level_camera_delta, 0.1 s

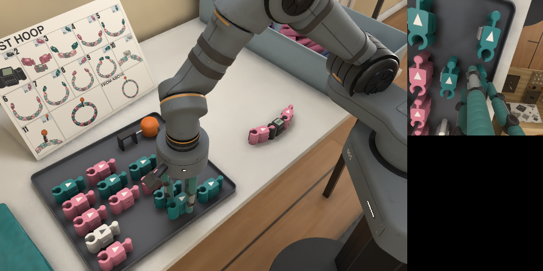R -25 713 472, -1 100 0, 100 1 9, 37. Base. Camera 766, 2 73 68, 100 -3 0

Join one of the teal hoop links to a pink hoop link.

R503469504500499500488 B500500500
